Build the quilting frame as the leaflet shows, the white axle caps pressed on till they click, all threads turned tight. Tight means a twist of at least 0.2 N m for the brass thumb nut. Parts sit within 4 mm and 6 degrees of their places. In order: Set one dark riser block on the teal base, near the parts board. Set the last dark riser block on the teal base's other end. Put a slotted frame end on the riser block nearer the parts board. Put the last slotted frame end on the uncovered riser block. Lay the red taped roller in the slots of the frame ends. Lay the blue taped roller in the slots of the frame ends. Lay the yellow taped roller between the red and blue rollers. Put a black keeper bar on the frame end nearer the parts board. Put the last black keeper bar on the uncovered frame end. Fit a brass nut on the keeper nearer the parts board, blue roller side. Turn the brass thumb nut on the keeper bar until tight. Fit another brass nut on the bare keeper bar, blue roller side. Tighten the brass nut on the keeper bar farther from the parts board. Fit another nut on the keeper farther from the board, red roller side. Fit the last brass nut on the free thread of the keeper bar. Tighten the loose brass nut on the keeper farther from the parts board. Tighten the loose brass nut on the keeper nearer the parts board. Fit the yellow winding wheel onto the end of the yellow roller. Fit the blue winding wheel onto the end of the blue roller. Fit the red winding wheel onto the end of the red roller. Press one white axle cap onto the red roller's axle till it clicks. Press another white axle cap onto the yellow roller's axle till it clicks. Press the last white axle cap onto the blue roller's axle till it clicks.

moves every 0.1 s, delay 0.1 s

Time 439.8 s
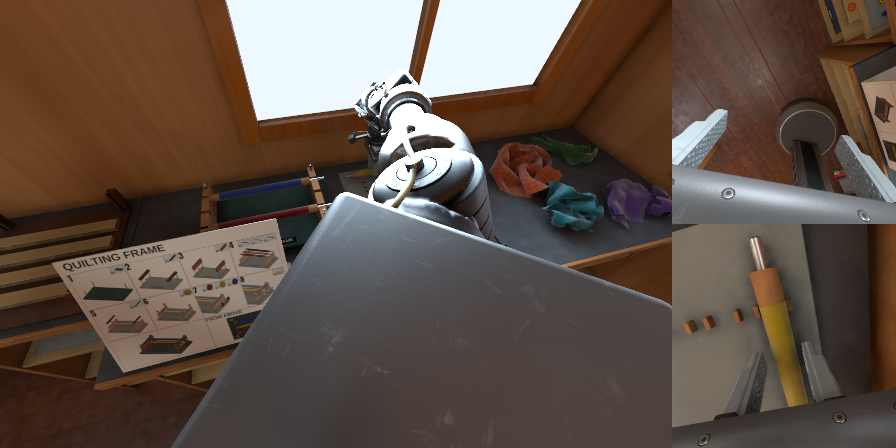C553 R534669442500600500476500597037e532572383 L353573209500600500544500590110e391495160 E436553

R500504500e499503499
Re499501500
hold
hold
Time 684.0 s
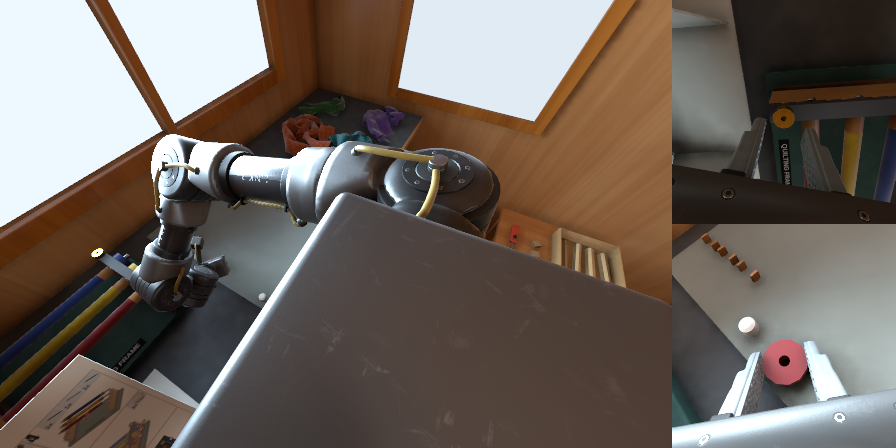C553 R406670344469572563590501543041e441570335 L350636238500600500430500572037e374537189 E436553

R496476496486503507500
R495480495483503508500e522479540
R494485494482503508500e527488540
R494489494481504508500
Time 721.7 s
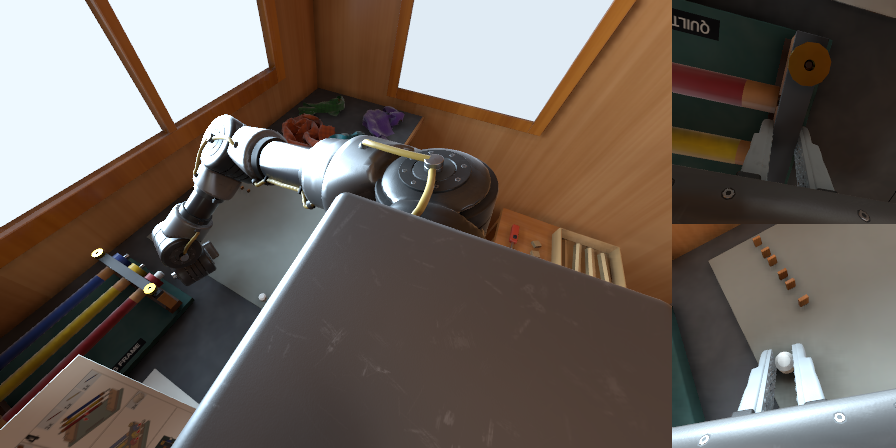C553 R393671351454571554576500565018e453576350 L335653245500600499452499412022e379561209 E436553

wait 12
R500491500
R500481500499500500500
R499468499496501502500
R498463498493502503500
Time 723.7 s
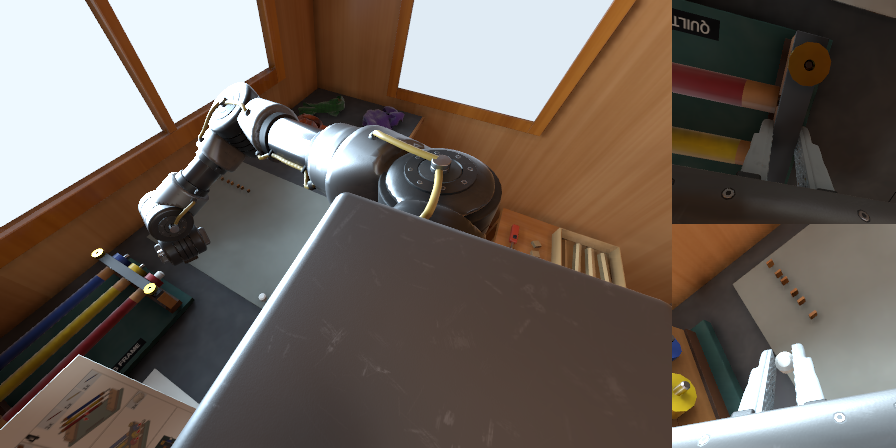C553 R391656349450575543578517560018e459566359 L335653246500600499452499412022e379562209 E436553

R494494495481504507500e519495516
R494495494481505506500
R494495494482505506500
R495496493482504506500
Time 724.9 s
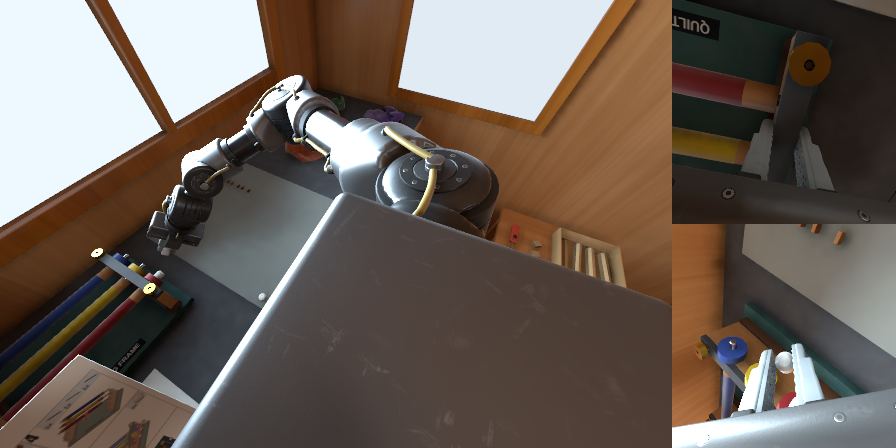C553 R384650342436576490576564507018e480570374 L335653245500600499452499412022e379561209 E436553

R495495494481504502500e509505503
R496496494481504501500e508506502
R494495494480504501500e507507501
R495497494480504501500
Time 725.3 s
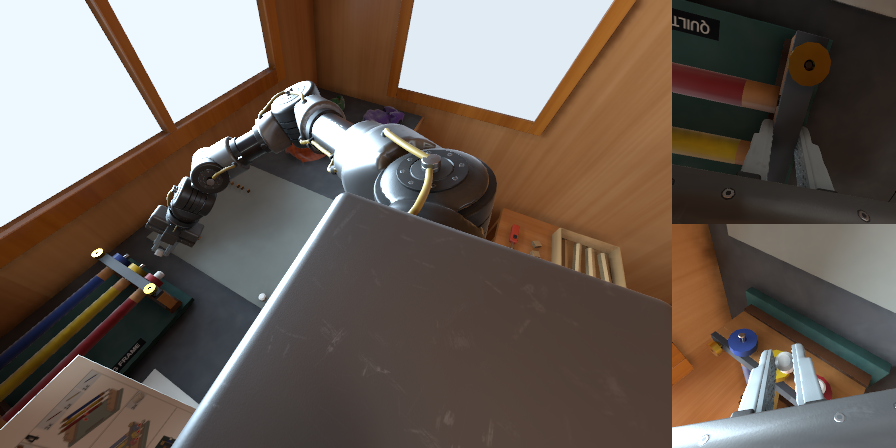C553 R382648340434570474575565485018e483573375 L335653245500600499452499412022e379561209 E436553

R495497495480504501500
R495497495481503501500
R496498495483503500500
R497499496487502500500
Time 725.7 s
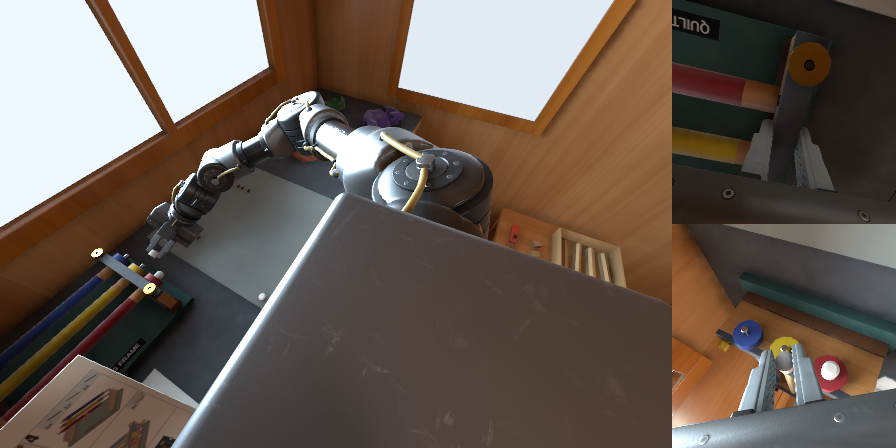C553 R380647338432561460573559465018e485578374 L335653245500600499452499412022e379561209 E436553

R498499497492501500500
hold
hold
hold
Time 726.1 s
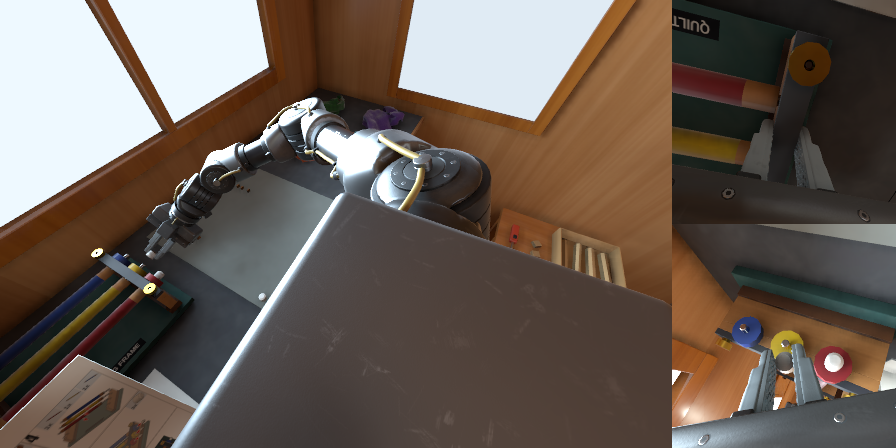C553 R380647337431558457573556461018e485579373 L335653245500600499452499412022e379561209 E436553

hold
R500500500
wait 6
R497504500
R494508499
R490512498
R489513498
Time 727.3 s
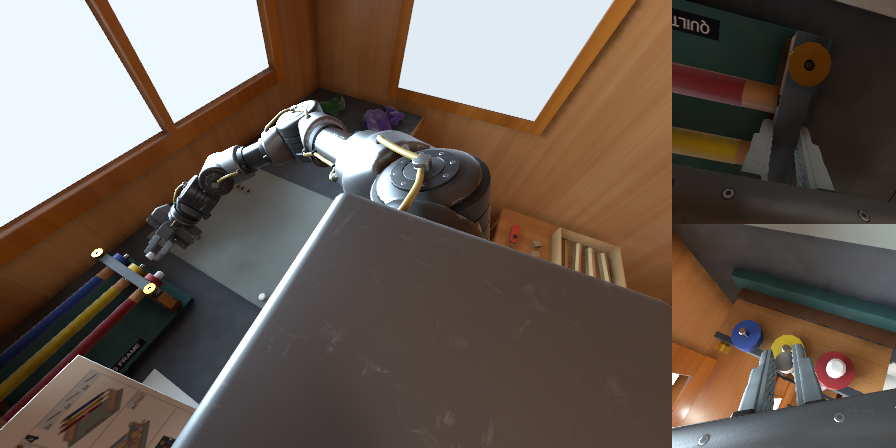C553 R378649337431558457573556461018e483581372 L335653245500600499452499412022e379561209 E436553

R490512498
R493509498
R496505498
hold
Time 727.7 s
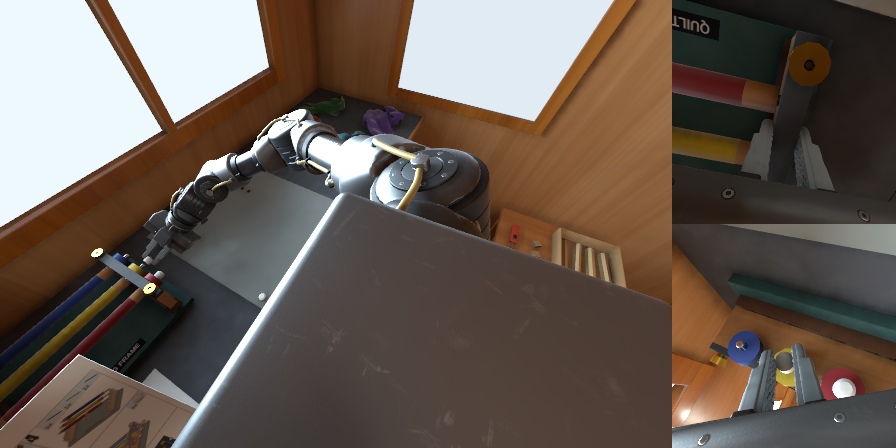C553 R375653336431558457573556461018e480583369 L335653245500600499452499412022e379561209 E436553

R499500498
R497499496
R496499494
R497499494
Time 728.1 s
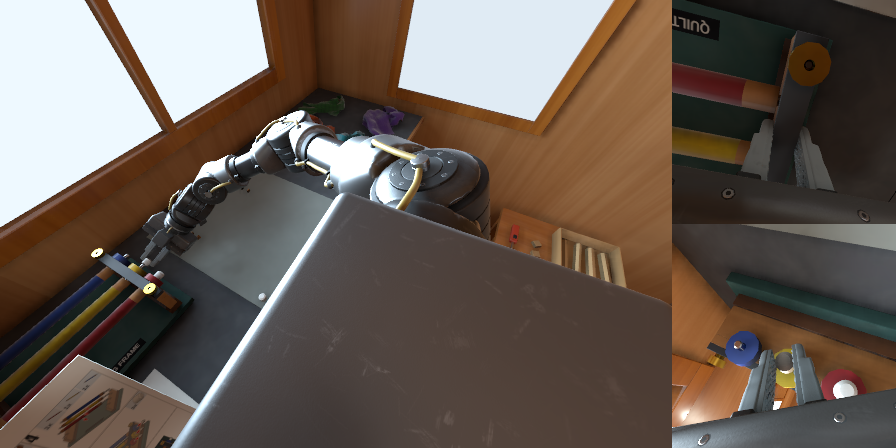C553 R374653335431558457573556461018e478584368 L335653245500600499452499412022e379561209 E436553

R498500495
hold
hold
hold
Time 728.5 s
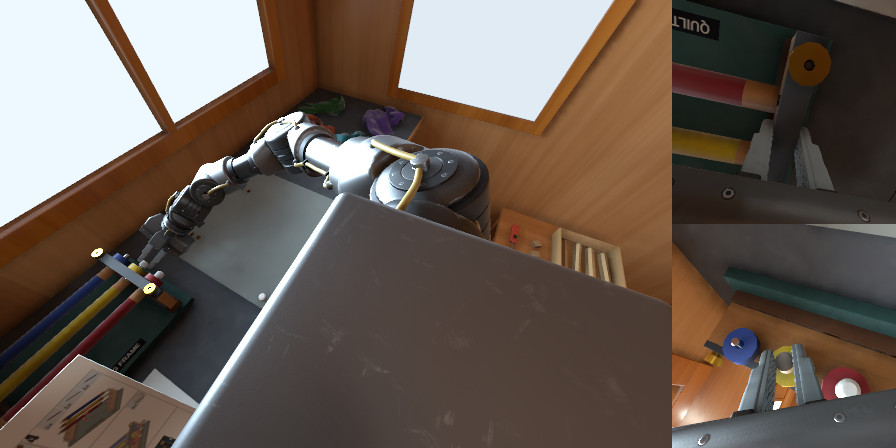C553 R373653334431558457573556461018e478584368 L335653245500600499452499412022e379561209 E436553

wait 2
R499500497
R497500494 L501500501
R495500491 L502500503
R495500490 L503500505
R493500486 L504500508
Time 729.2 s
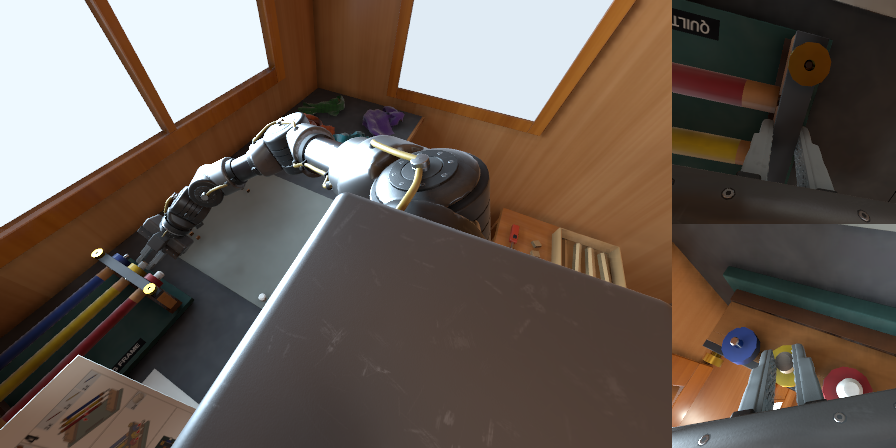C553 R372653333431559458572556460018e477584367 L334653245499600499452499412022e379561209 E436553

R492500484500499500500 L506500510
R493501484 L506500511
hold
hold
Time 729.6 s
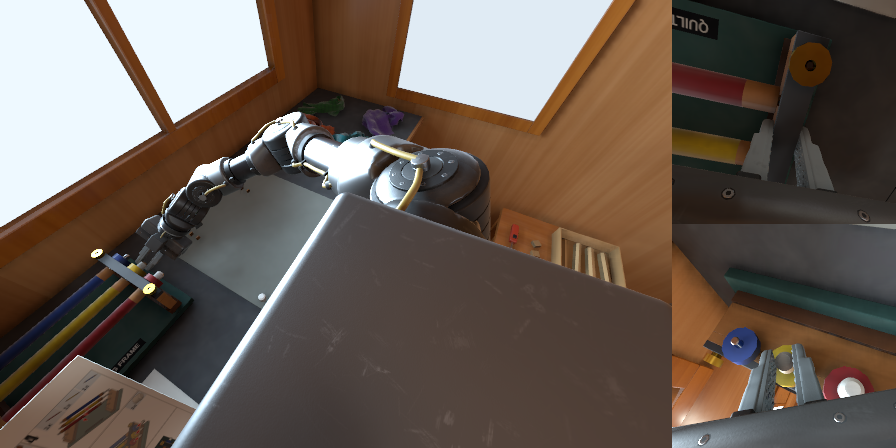C553 R372653333431560460572556460018e477584367 L334653245499600498452498412022e379562209 E436553

R495501488 L504500508
R497500492 L503500505
R499501496 L501500502
R501500499 L501500501
R502500501
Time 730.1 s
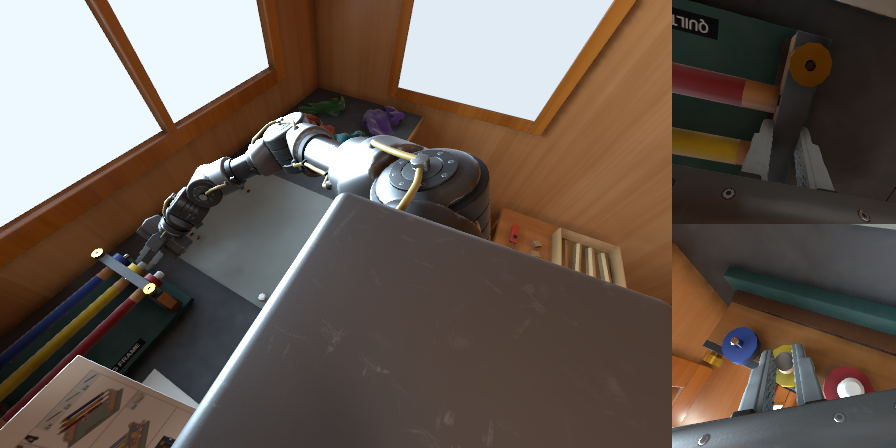C553 R372653333431559458572556460018e477584367 L335653245499600498452498412022e379561209 E436553

R502501502 L500500500
R502501503
hold
hold
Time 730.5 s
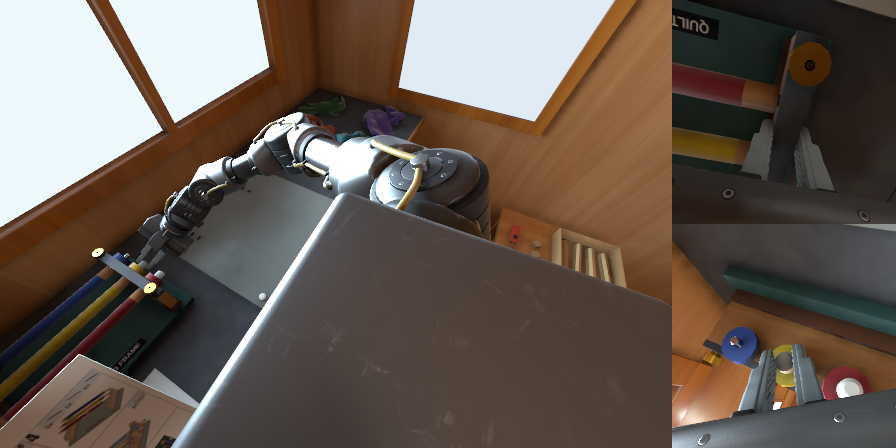C553 R373653333431559457572557461018e478584368 L335653246499600499452498412022e379561210 E436553

R501501501500500500516
Re499496501
hold
hold
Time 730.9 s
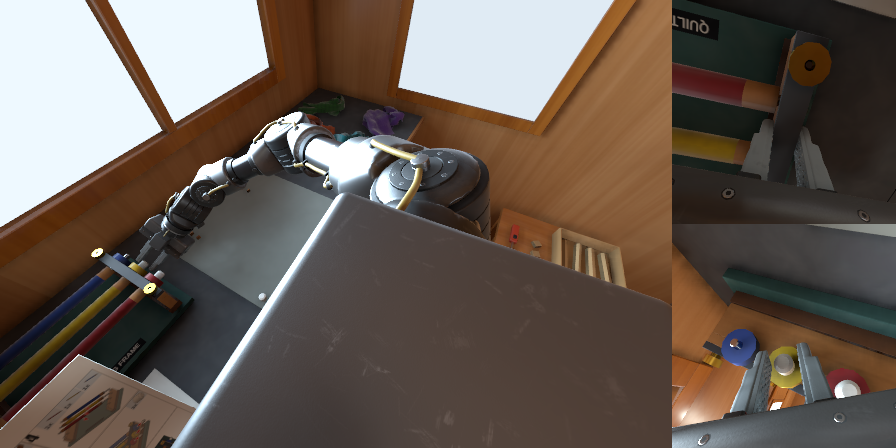C553 R373653334431558457572557460034e477583368 L335653245499600499452499412022e379561209 E436553

R500499500
hold
hold
hold
R508494503
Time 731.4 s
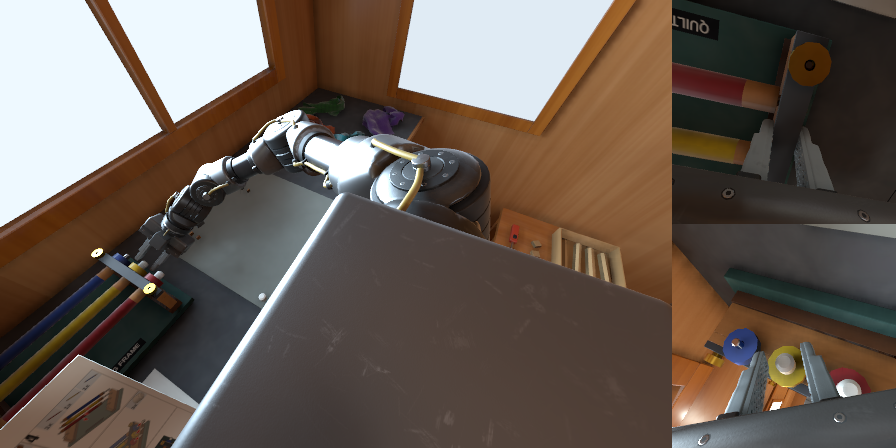C553 R373653334431558457572557461034e478583368 L335653245499600499452499412022e379561209 E436553

R516489507502499501500
R527484509506496503500
R533485507511493505500
R533489501514491506500
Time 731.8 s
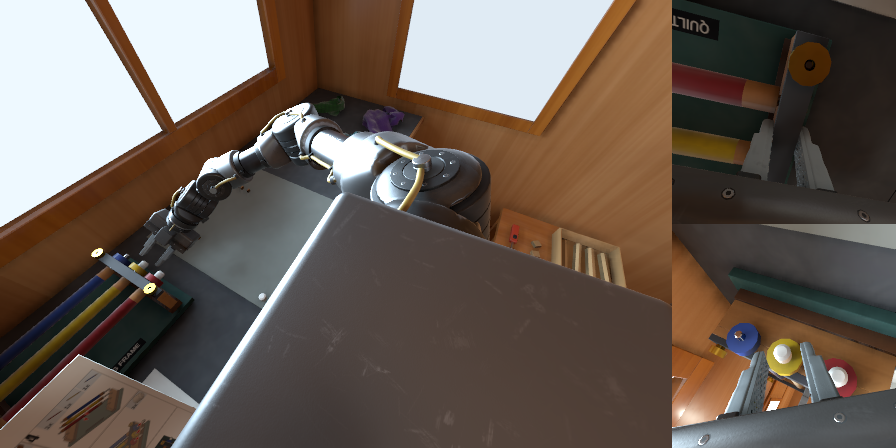C553 R379650336431559458572559464034e483580372 L335653245500600499452499412022e379561209 E436553

R529496496516490507500
R527502493516489507500
R526503493517489507500
R525504493517489507500
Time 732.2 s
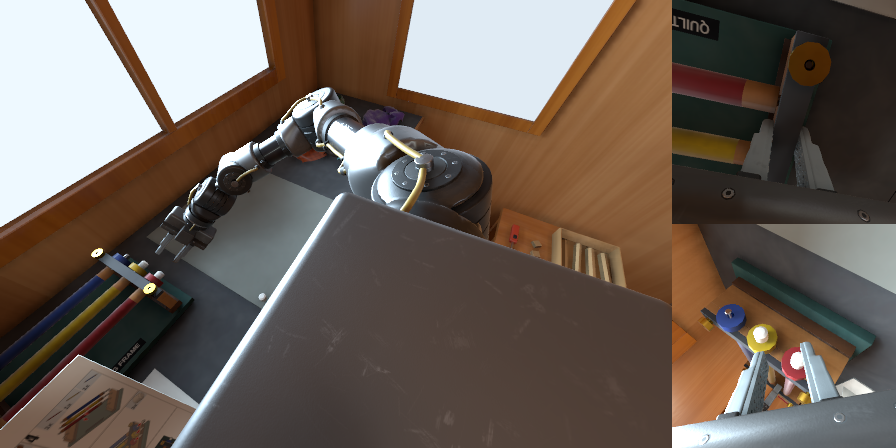C553 R391647335431561461569571487034e493576378 L335653245500600499452499412022e379562210 E436553

R525504493517488507500
R526505493516488506500
R525504493517489506500
R525505493517489506500e513496504
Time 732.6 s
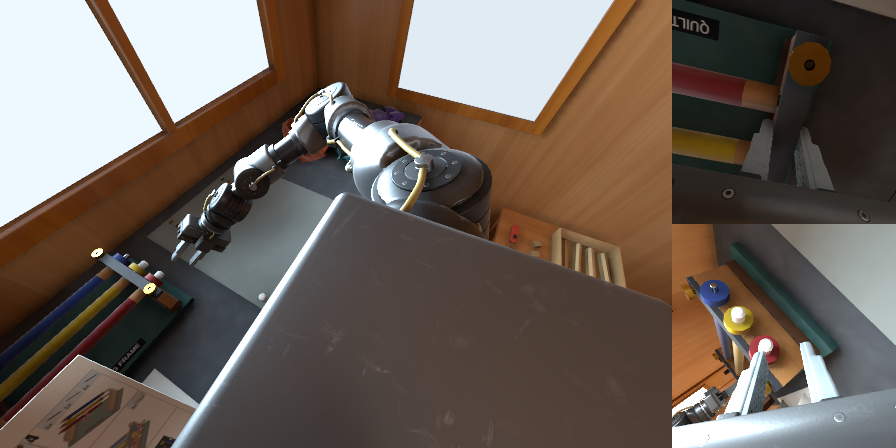C553 R402649332431563465561577519034e502575381 L335653245500600499452499412022e379562209 E436553

R525506493517488506500
R526506493517488506500
R526506493516488505500
R526505493516488505500
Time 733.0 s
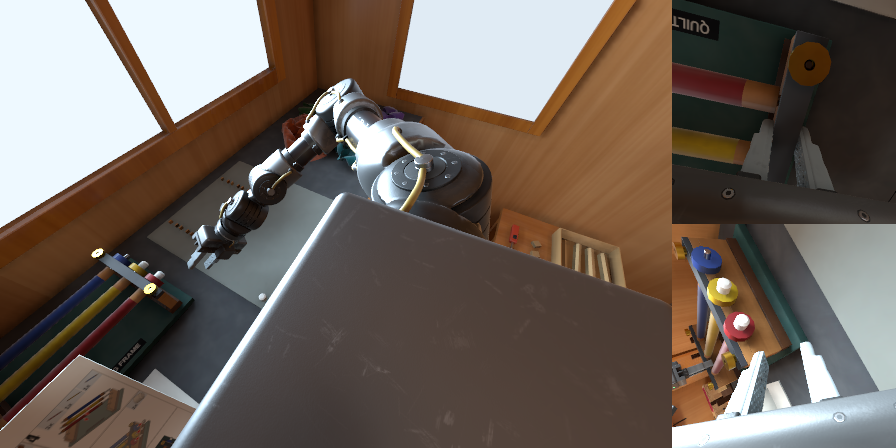C553 R411651330431565469551575543034e506574382 L335653245500600499452499412022e379562210 E436553

R525505493517488505500
R526506493517488505500
R525506493517488505500
R525507493516488505500
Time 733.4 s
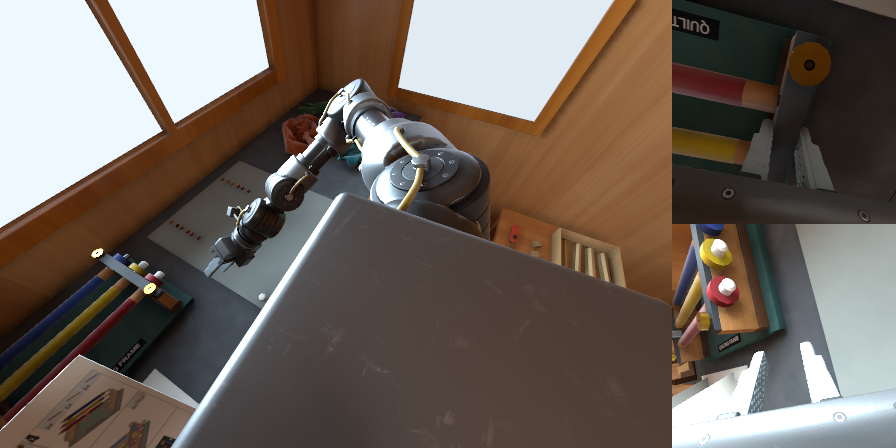C553 R423654327431567474535563569034e513575382 L335653245500600499452499412022e379562210 E436553

R525507493517488505500e513503501
R526507493517488504500
R526507494517488504500
R526507493517487504500
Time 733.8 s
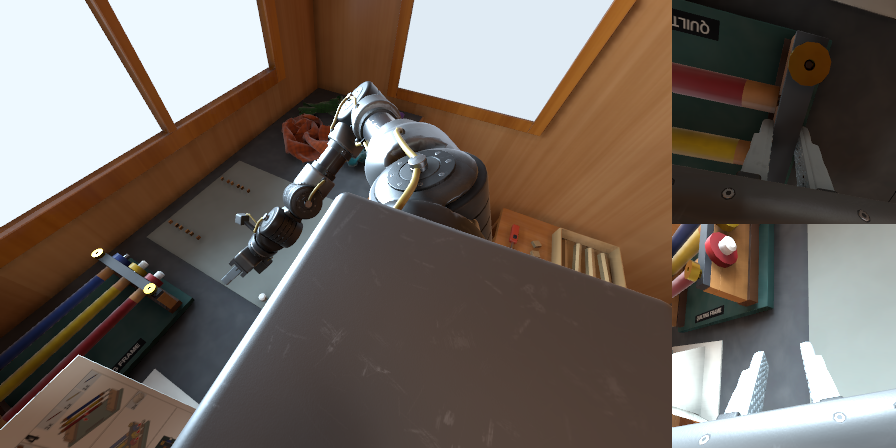C553 R433656325430569478519547586034e519577382 L335653245500600499452499412022e379561209 E436553

R525507493517487504500
R525508493517487503500
R526509493517487503500
R526510493517487503500
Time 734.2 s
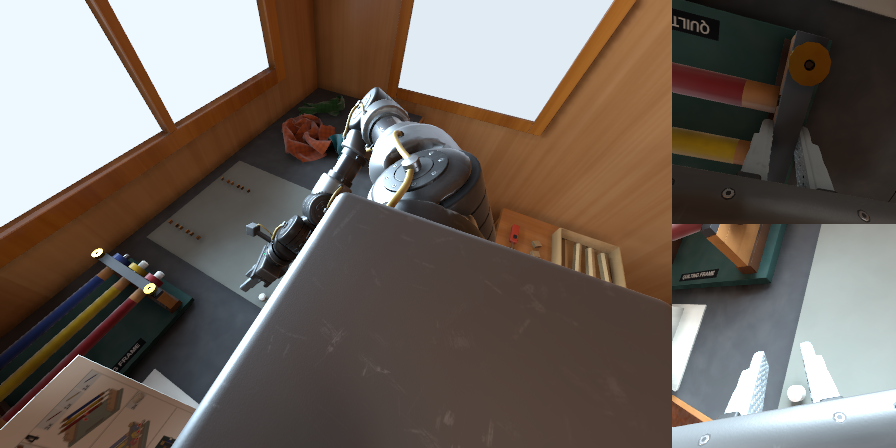C553 R442659322431570482503528596034e523579382 L335653245500600499452499412022e379562209 E436553

R526511493517488503500
R522510494515489502500
R517508496512491502500
R510505497
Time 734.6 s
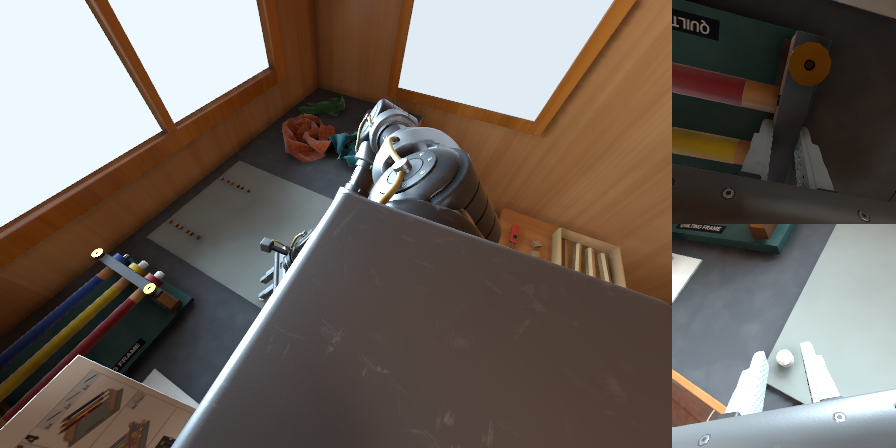C553 R452663320431571486486506599034e529584380 L335653245500600499452499412022e379562209 E436553

R504502498502498501500
hold
R500500500
hold
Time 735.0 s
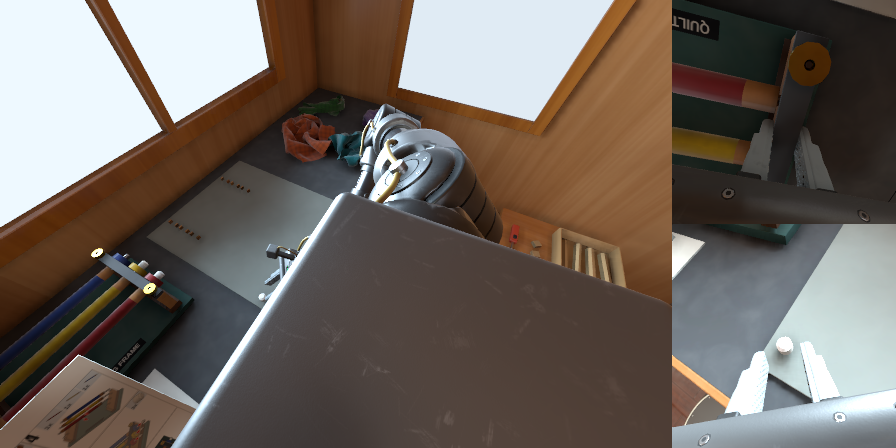C553 R454664319431571487481500598034e531586379 L335653245500600499452499412022e379562209 E436553

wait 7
R496503499e491501500
R492507498e486504499
R487512497e483509497
R485515496
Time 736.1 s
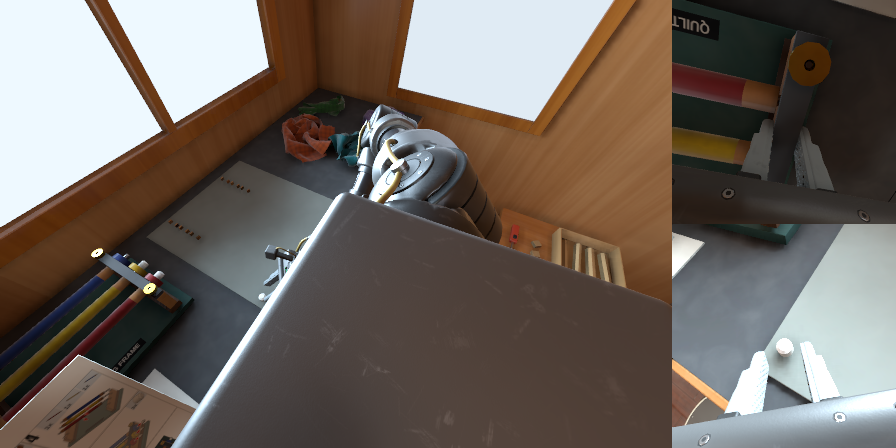C553 R453666319430571487482500598034e528586379 L335653245500600499452499412022e379562209 E436553

R487513497
R490509498
R495505499
hold
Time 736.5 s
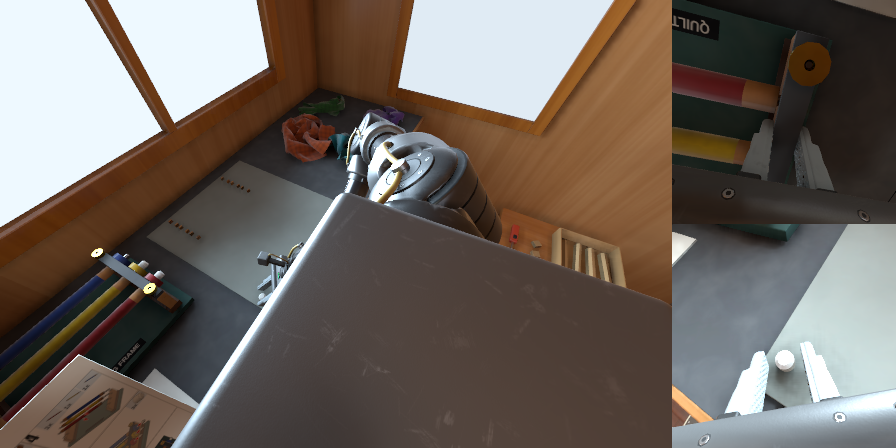C553 R447671318430571487481500598034e522590377 L335653245500600499452499412022e379561209 E436553

hold
hold
R501500500501500500466
hold
hold
